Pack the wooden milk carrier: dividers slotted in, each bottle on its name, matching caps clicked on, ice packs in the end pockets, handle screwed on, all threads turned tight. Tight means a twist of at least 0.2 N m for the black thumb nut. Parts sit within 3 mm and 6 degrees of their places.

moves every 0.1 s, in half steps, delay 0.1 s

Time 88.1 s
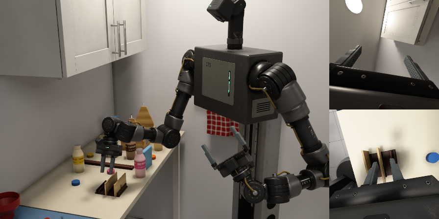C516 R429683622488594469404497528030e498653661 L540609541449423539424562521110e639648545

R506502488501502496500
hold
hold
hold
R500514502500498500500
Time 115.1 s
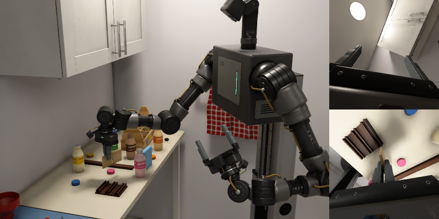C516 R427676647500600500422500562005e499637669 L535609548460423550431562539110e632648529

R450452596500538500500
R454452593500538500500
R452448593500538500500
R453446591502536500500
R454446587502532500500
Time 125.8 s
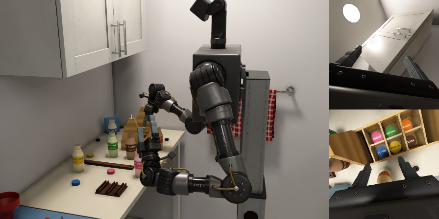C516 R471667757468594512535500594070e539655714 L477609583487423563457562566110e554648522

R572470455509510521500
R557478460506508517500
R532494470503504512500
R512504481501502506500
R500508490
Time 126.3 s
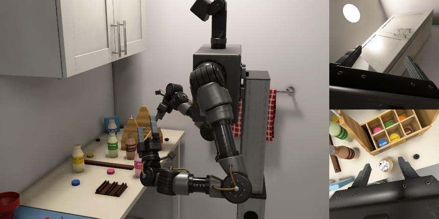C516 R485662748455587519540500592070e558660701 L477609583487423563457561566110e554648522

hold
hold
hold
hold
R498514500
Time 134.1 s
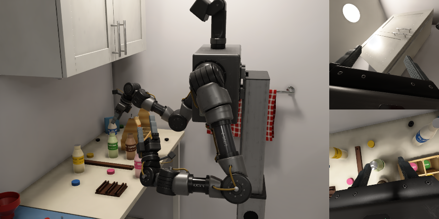C516 R425657732451586511522500598070e515647705 L477609583487423563457562566110e555648522

R488528466498492500500
R494522485
R499512496500498500500
hold
hold
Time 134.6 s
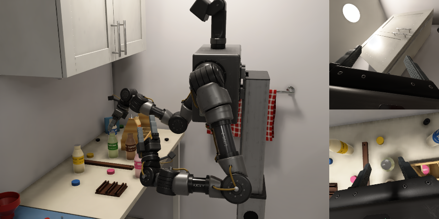C516 R422663723451587507515500599070e515648699 L477609583487423563457562566110e555648522

hold
R500500500
hold
R498508500
R499522502
R499534502
R498538500
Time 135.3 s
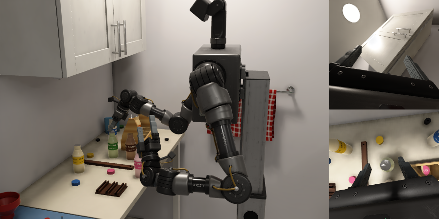C516 R422666724451587507515500599070e515648698 L477609583487423563457562566110e555648522

R500534500
R500532500
R502524500500500500460
R500518500500500500460
R500510502500500502460
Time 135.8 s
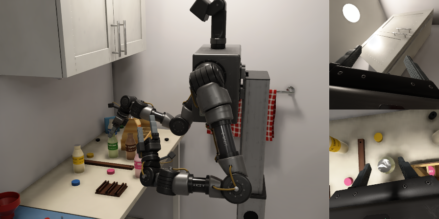C516 R422673724451587507515500599070e516649693 L477609583487423563457562566110e555648522

hold
R500500500500500500460
R500498500500500500460
hold
hold
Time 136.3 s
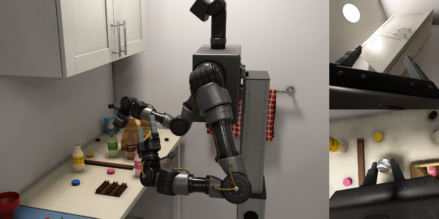C516 R421674724450586507515500599033e516650692 L477609583487423563457562566110e555648522

hold
R500490500
R499478502
R496450517500506500500
R491430539500512500500
R487428569500516500500
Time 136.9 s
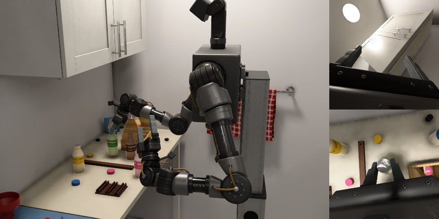C516 R421668726451587509517500599032e515649695 L476609583487423563457562566110e555648522

R484440592500520500500
R490456607500524500500
R499464611500526502500
R518466613500528502500
R536470604500528502500
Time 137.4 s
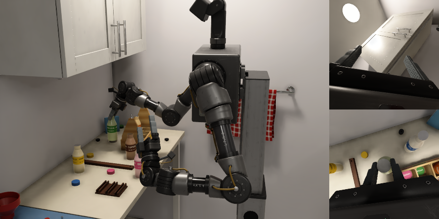C516 R419656750453587517535501593032e507641710 L476609583487423563457562566110e555648522

R557474598500528500500
R572480590500526500500
R583486573500524500500
R586490560502522500500
R578494546502518500500
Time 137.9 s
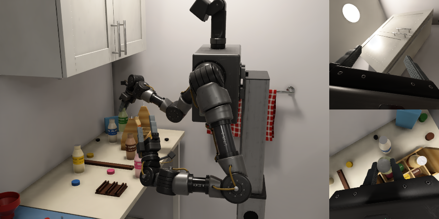C516 R435651772458586527556501583032e513641724 L476609583487423563457562566110e555648522

R565500534500514500500
R543506519500508500500
R525508511
R511506504500502500500
hold
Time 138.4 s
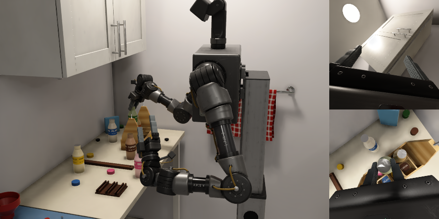C516 R447652779460586531562500578032e523644729 L477609583487423563457562566110e555648522

hold
hold
R500504498502500500500
R499512496
R499522496501500498500
R500524498
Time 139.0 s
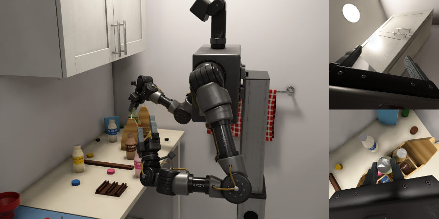C516 R447654779461586532563500578032e524644729 L477609583487423563457562566110e555648522

R500530498
R500534498
R501546498
R502556500
R501556498
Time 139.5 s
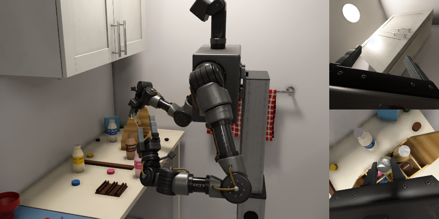C516 R447662778461587532563499578032e524647723 L477609583487423563457562566110e555648522

R500544498
R500526500
R502514500500500500515
R502504500
hold
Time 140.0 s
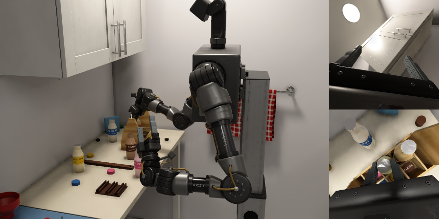C516 R447672778461587532563499578032e522649715 L477609583487423563457562566110e555648522

hold
hold
hold
hold
hold
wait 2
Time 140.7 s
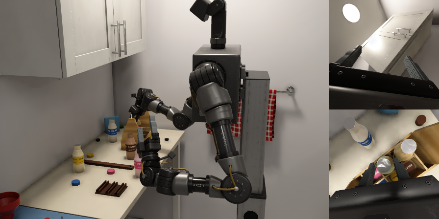C516 R447673778462587532563499578047e522649715 L477609583487423563457562566110e555648522

R498492500
R498480500
R496458501500496500500
R488442501500492500523
R459440508500480500500
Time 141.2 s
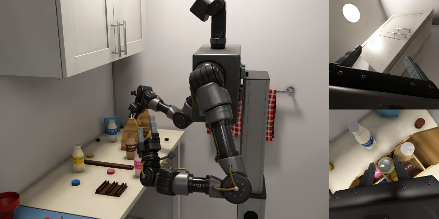C516 R446667778461587531562499579047e522648718 L477609583487423563457562566110e555648522

R429454512500470500500
R409468517498462500500
R409482515500460500500
R413490514500460500500
R419500513500464500500
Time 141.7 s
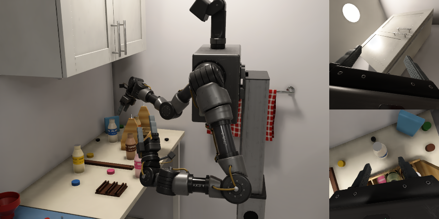C516 R430658781455587520541500591070e505637719 L476609583487423563457562566110e555648522

R428510510500468502500
R442522507500474502500
R462524505500482502500
R482520502500490500500
R496514499
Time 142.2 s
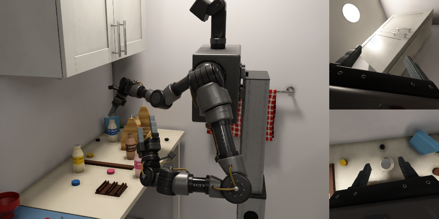C516 R414661784451587508517500599070e492623722 L477609583487423563457562566110e555648522

hold
hold
hold
hold
R501514504
R501528504
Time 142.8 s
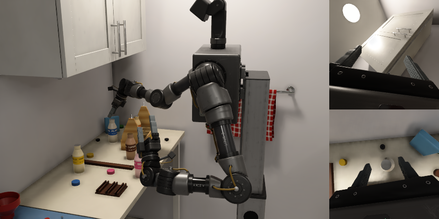C516 R413663784451587508515500599070e492623722 L477609583487423563457562566110e555648522

R501538504
R500538500
R500536500
R500528500500500502460
R500520500500500502460
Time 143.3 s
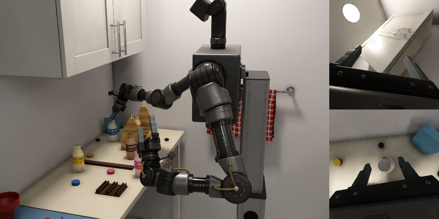C516 R413671784451587507515500599070e492623723 L477609583487423563457562566110e555648522

R500512500500500500460
R500506500500500500460
R500500500500500500460
hold
R500500500
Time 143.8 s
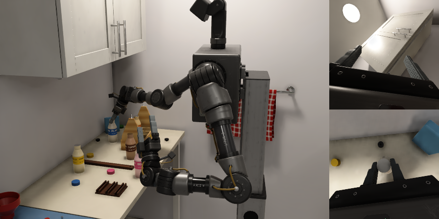C516 R413674784450586507515500599032e493623723 L477609583487423563457562566110e555648522

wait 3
R500492500
R501478498
R508446490502504500500
R517422476502508500500
R534414451500510500500
